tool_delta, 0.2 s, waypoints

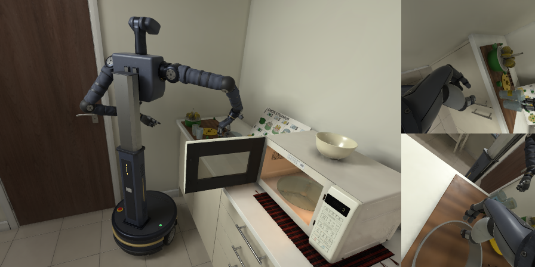R 215 640 1384, 10 99 2, -96 11 -25, 20, tips 15 29 125, 24 64 125, 6 65 126, -10 40 66, -21 39 60. L -300 640 1564, 91 18 -37, -22 -53 -82, 10, tips 15 -30 124, 15 -64 125, 6 -44 74, -10 -40 66, -22 -39 59. Base. Camera 701, 3 41 91, 100 -6 0

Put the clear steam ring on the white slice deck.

R500500501500500500500t500500500i500500500m500500500r500500499l500500500 L500500500t500501501i500500499m500500500r500500499l500501500 B500500500
